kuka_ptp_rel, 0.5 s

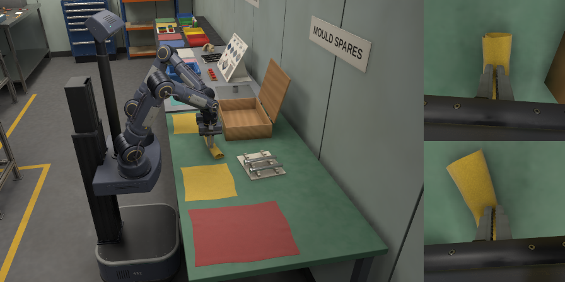R joints -25 33 -1 100 -21 57 -56, 438 -70 35, 0 0 -100, -100 -5 0, 4. L joints -16 35 14 100 -30 59 -40, 432 46 36, 0 0 -100, 100 4 0, 4. Torso joints 408. Base. Camera 314 -1564 948, 8 86 -51, 99 -10 -2

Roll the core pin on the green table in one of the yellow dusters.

R: PTP_REL {A1 1.25, A2 2.93, A3 0.14, A4 -5.44, A5 0.29, A6 2.04, A7 -1.94}
R: GRIP(7.1)
L: PTP_REL {A1 0.94, A2 2.71, A3 -0.32, A4 -5.32, A5 -0.05, A6 1.99, A7 -2.55}
L: GRIP(7.3)
